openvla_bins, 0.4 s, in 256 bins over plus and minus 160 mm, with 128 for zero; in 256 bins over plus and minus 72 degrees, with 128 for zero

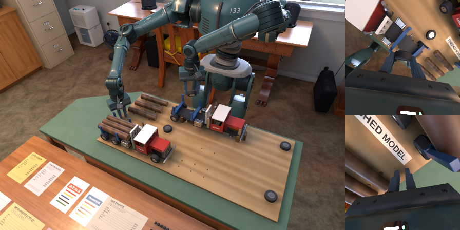R -262 2 1205, 6 72 69, -86 39 -33, 16. L 90 -109 1053, 6 76 65, -100 5 3, 42. Base. Camera 845, -6 -72 -69

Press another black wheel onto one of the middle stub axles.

128 128 128 128 128 128 36 153 144 198 91 148 158 74 128 128 128
